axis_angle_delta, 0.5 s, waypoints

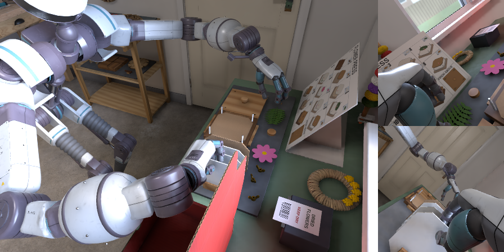R 823 -183 146, 17 42 -89, -10 91 41, 12, tips 24 59 149, 30 91 155, 6 91 154. L 889 276 106, 24 -10 -97, -88 39 -26, 46, tips 22 -25 153, 30 -91 155, 6 -91 155. Base. Camera 1015 -611 740, -38 64 -67, 89 45 -7

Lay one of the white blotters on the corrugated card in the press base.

right position: 0.0 0.0 0.0; gripper: 0.0; thumb: 0.4 2.1 -1.3; index: 0.0 -1.4 0.0; middle: 0.0 -1.3 0.0
left position: 0.0 0.0 0.0; gripper: 4.7; thumb: 0.0 0.0 0.0; index: 0.0 0.0 0.0; middle: 0.0 0.0 0.0
base: 0.0 0.0 0.0
